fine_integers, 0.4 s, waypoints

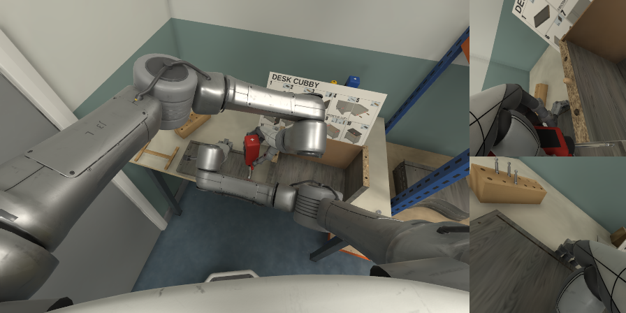R 609 17 806, -2 1 -100, 94 -35 -3, 104, tips 6 -37 116, 25 137 118, 7 136 118, -12 136 116. L 520 -106 985, -9 51 -85, -99 -12 3, 35, tips 14 -22 134, 27 -73 135, 7 -75 135, -10 -76 131. Base. Head -5 56. Camera 126 -8 1574, 56 -5 -83, -9 -100 0
60929,1683,80608,-25595,-17803,202,10370,590,-3734,11594,2496,13688,11751,654,13616,11817,-1194,13574,11556,52000,-10564,98481,-20432,18225,6032,3531,1395,-2248,13417,2728,-7319,13509,674,-7479,13524,-1015,-7577,13084,0,0,0,-889,9758

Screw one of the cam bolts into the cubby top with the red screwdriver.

60917,1645,80376,-25684,-17841,114,10370,488,-2951,12093,2513,13595,11803,618,13373,11891,-1207,13375,11643,51969,-10308,98494,-20423,18226,6046,2037,1296,-7254,11217,2224,-4719,12509,596,-5965,12929,-1038,-6900,12906,0,1,0,-884,9757
